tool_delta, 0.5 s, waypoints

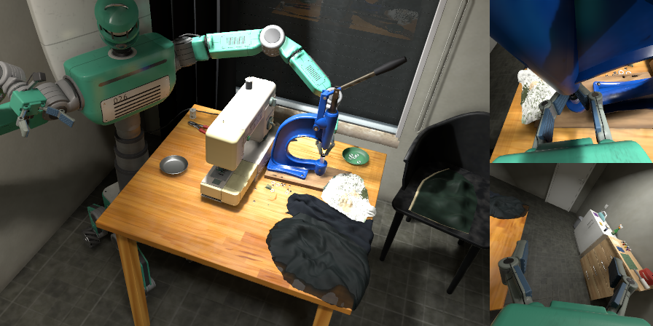R -474 758 972, 69 32 -65, -57 -31 -76, 116. L 352 1105 1342, -15 57 -81, -98 0 19, 9. Base. Camera 1232, 3 66 75, 100 -5 0

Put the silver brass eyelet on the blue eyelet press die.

R500500500 L498500501500500499514 B500500500
